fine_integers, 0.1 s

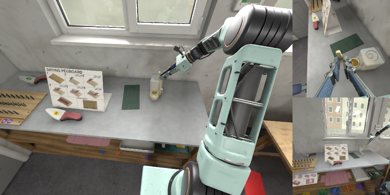R 599 99 286, 5 66 -75, 100 -7 1, 12. Base. Head 6 49. Camera -2 143 760, 66 7 -75, 10 -99 0
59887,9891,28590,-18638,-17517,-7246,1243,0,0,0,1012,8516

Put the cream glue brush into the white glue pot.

60155,9750,28389,-18492,-17379,-7435,701,1,-16,0,982,8502
